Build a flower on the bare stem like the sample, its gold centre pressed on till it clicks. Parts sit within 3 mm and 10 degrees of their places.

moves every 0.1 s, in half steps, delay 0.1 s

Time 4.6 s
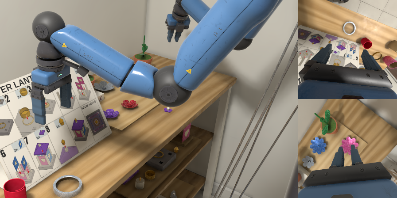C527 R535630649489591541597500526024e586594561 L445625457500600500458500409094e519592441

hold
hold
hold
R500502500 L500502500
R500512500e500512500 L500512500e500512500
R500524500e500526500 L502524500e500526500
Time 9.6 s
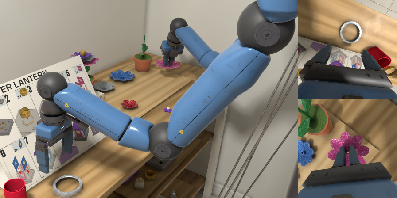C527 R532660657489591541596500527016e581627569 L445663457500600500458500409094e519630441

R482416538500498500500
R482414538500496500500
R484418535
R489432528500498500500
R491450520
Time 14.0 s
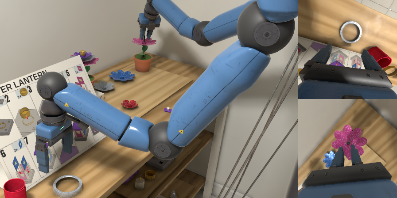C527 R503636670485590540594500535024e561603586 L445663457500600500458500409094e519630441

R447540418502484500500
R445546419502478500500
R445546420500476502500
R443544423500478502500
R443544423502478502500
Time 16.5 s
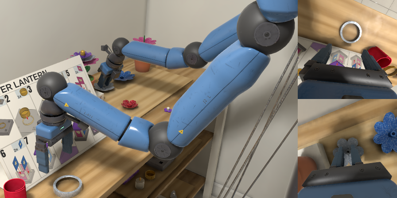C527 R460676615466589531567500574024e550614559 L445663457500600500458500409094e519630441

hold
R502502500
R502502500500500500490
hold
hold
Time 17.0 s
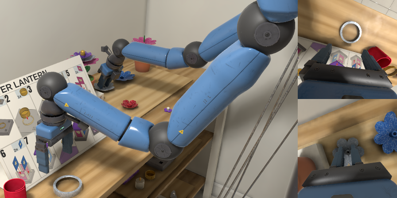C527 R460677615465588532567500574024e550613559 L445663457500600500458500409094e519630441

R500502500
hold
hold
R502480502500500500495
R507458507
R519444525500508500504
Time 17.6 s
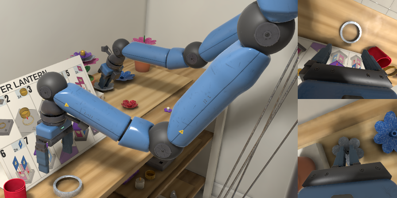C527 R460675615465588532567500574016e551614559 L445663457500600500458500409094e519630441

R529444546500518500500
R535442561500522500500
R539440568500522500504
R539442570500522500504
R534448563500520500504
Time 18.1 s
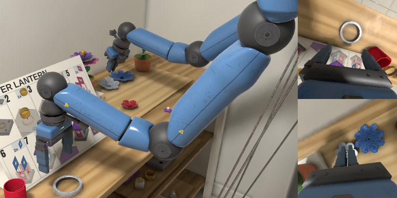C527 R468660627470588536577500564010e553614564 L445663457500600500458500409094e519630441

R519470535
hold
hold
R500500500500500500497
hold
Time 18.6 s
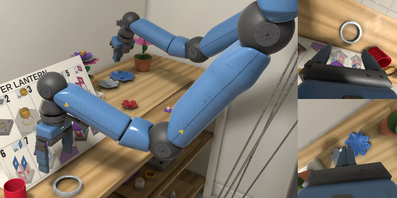C527 R472653636473588539582500557004e553611568 L445663457500600500458500409094e519630441

hold
hold
R496514480500494500524
R491530461500488500500
R486548444500482500500
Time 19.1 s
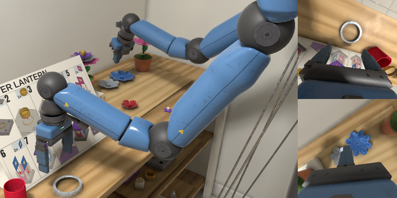C527 R472655633472588538581500559000e553612567 L445663457500600500458500409094e519630441

R482554436500480500500
R484548444500482500500
R488536457500486500500
R496520476
hold
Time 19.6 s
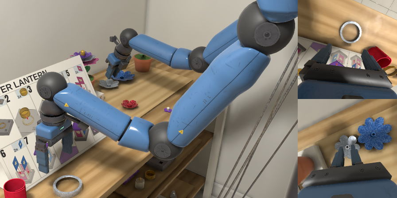C527 R468667619467588533571500571024e556618560 L445663457500600500458500409094e519630441

hold
hold
R493514507
R486528515
R487532517
R488528512
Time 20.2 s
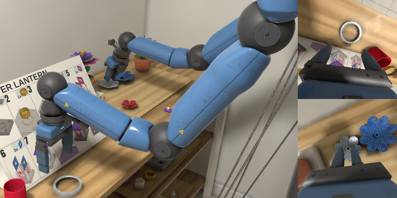C527 R466672621467588533571500571024e554616561 L445663457500600500458500409094e519630441

R491524508
R497520505
R498512502
R500502500
hold
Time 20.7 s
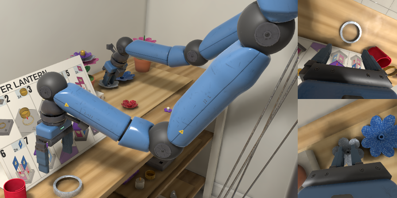C527 R464677623467588533571500571024e551613563 L445663457500600500458500409094e519630441

R500502500500500500490
hold
hold
hold
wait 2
R502476500500500500495
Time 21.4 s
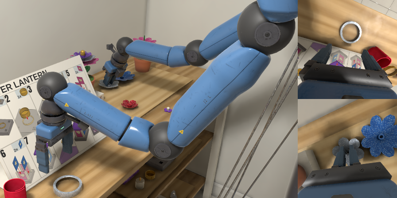C527 R464677623467588533571500571016e552613563 L445663457500600500458500409094e519630441

R507448505
R516424520500510500500
R524414534500520500504
R531412549500524500500
R537418560500524500500
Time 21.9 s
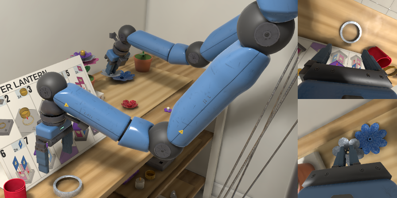C527 R467662627469588536576500565016e553614564 L445663457500600500458500409094e519630441

R541424570500524500500
R544432575500524500500
R547438579500526500500
R549442581500526500500
R549444583500526500500
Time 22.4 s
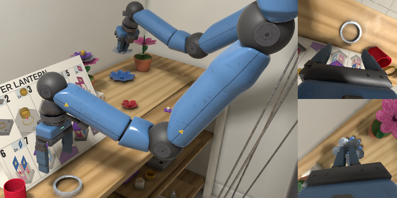C527 R479642646478588542589501546016e553608573 L445663457500600500458500409094e519630441

R549448581502524498500
R543458567502520498500
R532468551500516500500
R517482527
hold
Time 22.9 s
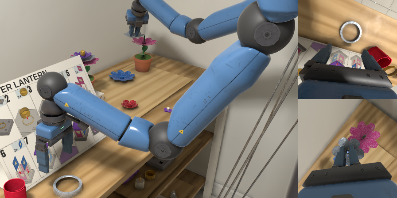C527 R491630665487588545596500527016e553597584 L445663457500600500458500409094e519630441

hold
hold
hold
hold
R516498520
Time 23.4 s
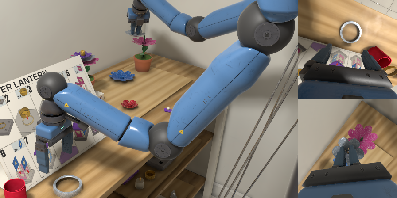C527 R491629666488588545597500526016e553597585 L445663457500600500458500409094e519630441

R533498539
R546498553
R548500554
R536504542
R520510523
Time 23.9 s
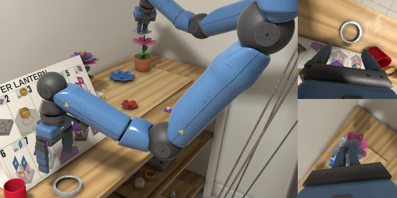C527 R500629676488588545597500526016e557595590 L445663457500600500458500409094e519630441

R507514507
R502516500
R500520498
R500526500
R500534500
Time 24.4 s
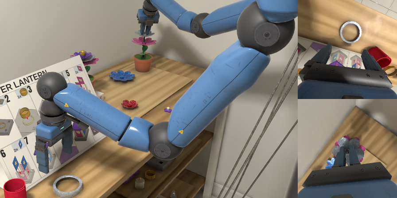C527 R502633679488588545597500526016e559595591 L445663457500600500458500409094e519630441

R500534500
R500520500
R500506500
hold
hold
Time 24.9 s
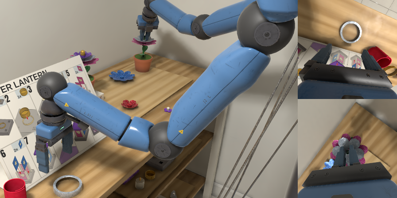C527 R502640680488588545597500526016e559596591 L445663457500600500458500409094e519630441

R500498500500500500510
R500498500500500500508
hold
hold
hold
hold
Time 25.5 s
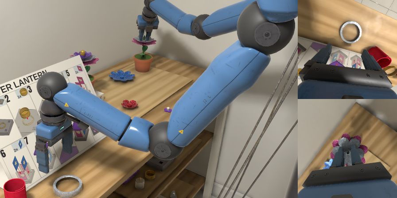C527 R502640679488588545597500526024e559596591 L445663457500600500458500409094e519630441

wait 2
R502480487
R503462471
R494474446500492500500
R486498421502484502500
R481516406502482502500
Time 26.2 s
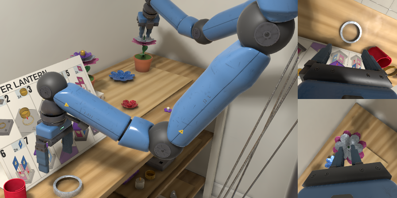C527 R502635673486588545596500528024e560601587 L445663457500600500458500409094e519630441

R478522402500482500500
R478526400500484500500
R478528400500488502500
R480528400500488500500
R478526402502486500500
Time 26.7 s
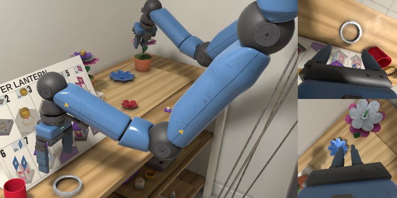C527 R496641647479587544591501543024e564618570 L445663457500600500458500409094e519630441

R478526402502482502500
R478528402500478502500
R478528400500474502500
R478528402500474502500
R478528402502476502500
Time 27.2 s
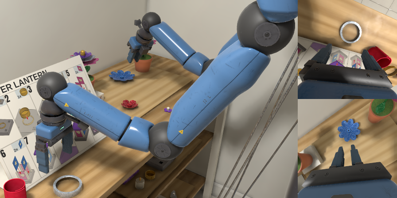C527 R491648620470586541581501558024e569629555 L445663457500600500458500409094e519630441

R478526402502476502500
R478526400500476502500
R478528400500478502500
R478528402500478502500
R480528402500478502500
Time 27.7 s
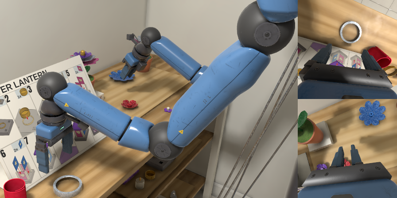C527 R485656592460585534566501575024e576635543 L445663457500600500458500409094e519630441

R480528400502478502500
R480528400502478500500
R478526402500478500500
R481526406500480502500
R484522422500484502500
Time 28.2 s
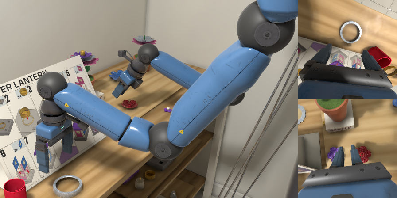C527 R479663565453584526549500587024e581637534 L445663457500600500458500409094e519630441

R487516441500488502500
R494508469
R500504490500498500500
R500500500
hold
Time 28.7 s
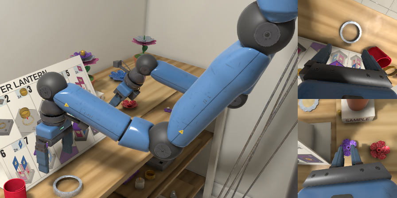C527 R476667552450584523541500591024e583638531 L445663457500600500458500409094e519630441

hold
hold
R493514505
R484528511
R482532511
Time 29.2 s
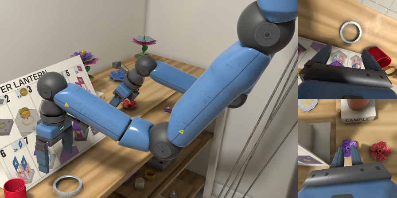C527 R475669553450584523541500591024e582638532 L445663457500600500458500409094e519630441

R485528509
R491524506
R494520503
hold
R502504500
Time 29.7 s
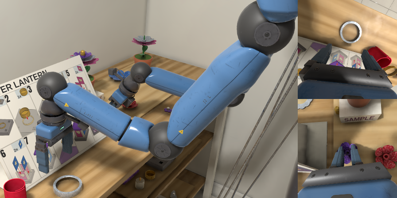C527 R472676555450584523541500591024e580637532 L445663457500600500458500409094e519630441

R502504500500500500489
hold
hold
hold
hold
hold
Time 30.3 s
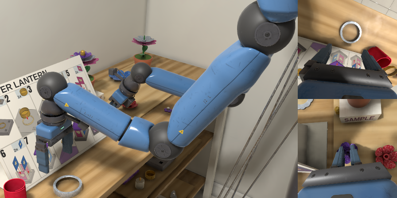C527 R472676554450583523541500591016e580637532 L445663457500600500458500409094e519630441

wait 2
R503480506500500498504
R509458515
R513452540500510500500
R518460568500520500500
R522462586500524500500
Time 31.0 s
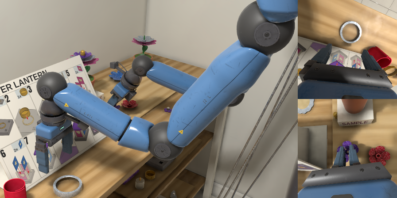C527 R474670559451584524544500590016e580637533 L445663457500600500458500409094e519630441

R523462595500526500500
R522462598500526500500
R524464597500526500500
R523464595502526500500
R523462595502526500500
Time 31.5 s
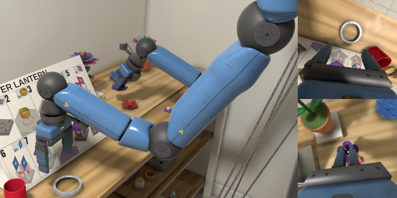C527 R480659584458584534564500577016e576635540 L445663457500600500458500409094e519630441

R524462597500526500500
R526464597500524500500
R525464595500524500500
R525462595502526500500
R524462597502526500500
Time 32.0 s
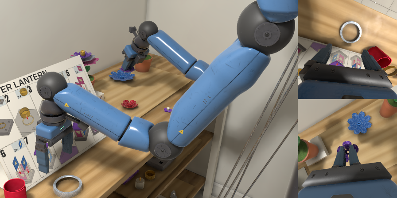C527 R486650611467584543580500560016e570631550 L445663457500600500458500409094e519630441

R523462595500526500500
R525462595500526500500
R525462595500526500500
R525462595500526500500
R525462595502524500500
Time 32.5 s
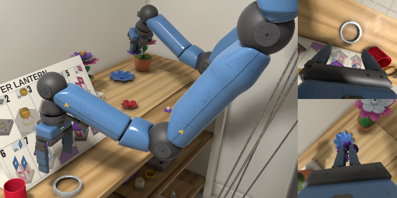C527 R493639637479584550592500539016e564622563 L445663457500600500458500409094e519630441

R525462593502524500500
R524464589500524500500
R520470576500520500500
R516476556502516502500
R509486529
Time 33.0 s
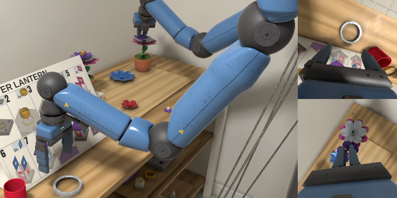C527 R499630662491584553599500517016e558608578 L445663457500600500458500409094e519630441

R503496508500502500500
R500498498
hold
hold
hold
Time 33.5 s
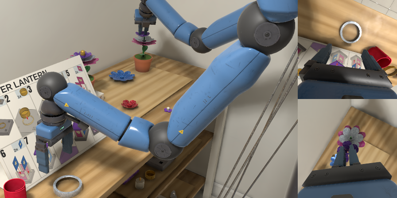C527 R500628665492584554599500513016e558606580 L445663457500600500458500409094e519630441

R505500526
R509500549
R511500561
R510502557
R507508537
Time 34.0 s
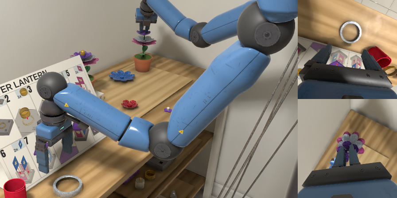C527 R502629674493584554599500513016e558601585 L445663457500600500458500409094e519630441

R502514514
R502516502
R502516500
R500524500
R500528500
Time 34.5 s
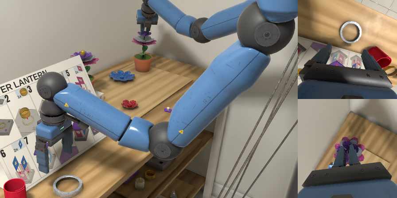C527 R503632679492584554599500514016e558599588 L445663457500600500458500409094e519630441

R500520500
hold
hold
hold
R500500500500500500510
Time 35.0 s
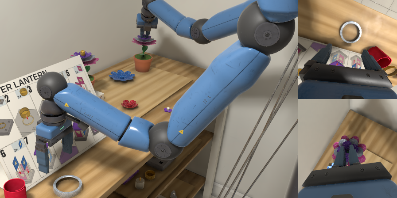C527 R503636679492584554599500514016e558599587 L445663457500600500458500409094e519630441

R500500500500500500508
hold
hold
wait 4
R502480487
R499464472500498500500
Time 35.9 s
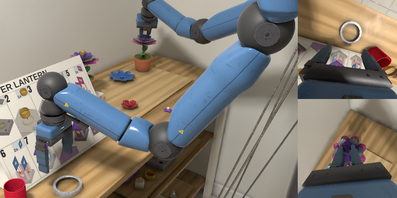C527 R503636679492584554599500514024e558599587 L445663457500600500458500409094e519630441

R489476449502492502500
R477500427503484504500
R470516412503478506500
R467522406503476506476
R467526404503476506500
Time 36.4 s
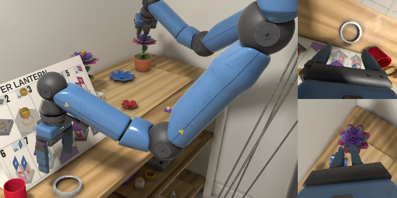C527 R498633663484582554597502524024e561611578 L445663457500600500458500409094e519630441

R467526404503476506500
R466526402501476506500
R466524402501476506500
R466524402503476506500
R466524402503476504500
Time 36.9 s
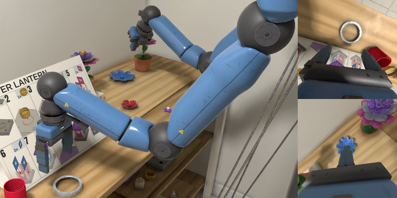C527 R489640637468580551589507546000e566624562 L445663457500600500458500409094e519630441

R466524404503476506500
R466526402503476506500
R468526402503476506500
R468524402501476506500
R466524402501476506500
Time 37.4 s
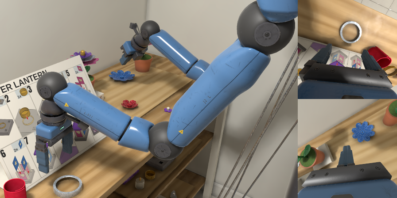C527 R480647610453576545576508565000e573632548 L445663457500600500458500409094e519630441

R466526400503476506500
R468524400503476506500
R468524402503474506500
R468524410503472506500
R467524417503472508500
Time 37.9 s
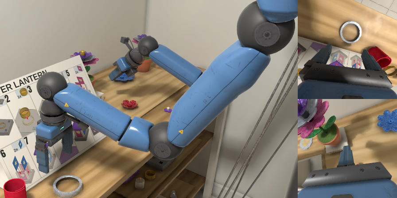C527 R471654583440572534558510581000e578636539 L445663457500600500458500409094e519630441

R460530426503478508500
R452534438503486506500
R446538451503494506500
R442542462505500507500
R447540475505502507500
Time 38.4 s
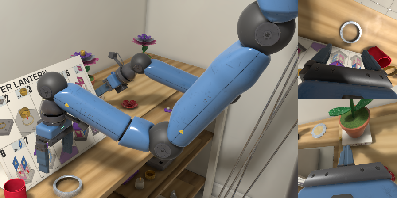C527 R459663564431568526543509590000e577636535 L445663457500600500458500409094e519630441

R457530485503500506500
R475516496
hold
hold
R502498500
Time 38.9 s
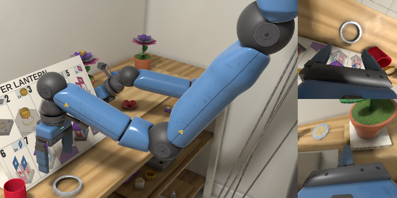C527 R449670560429564528543509590000e570633534 L445663457500600500458500409094e519630441

R498500500502500502500
R481498506505502507500
R462498513511504514500
R453500519513506518500
R451504521515506516500
